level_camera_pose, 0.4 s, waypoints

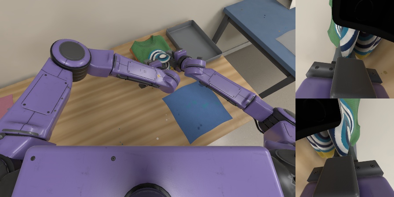R 112 576 506, -39 48 79, -21 -87 44, 18. L -1 577 446, -39 48 78, 22 88 -43, 18. Base. Head 0 66. Camera 655, 0 91 41, 100 0 0
R528644377461548579479413544018 L500644362461548578522588457018 B500500500 E500500

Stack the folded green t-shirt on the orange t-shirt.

R528644376462549578479413544013 L500645361461548579522588457013 E500499
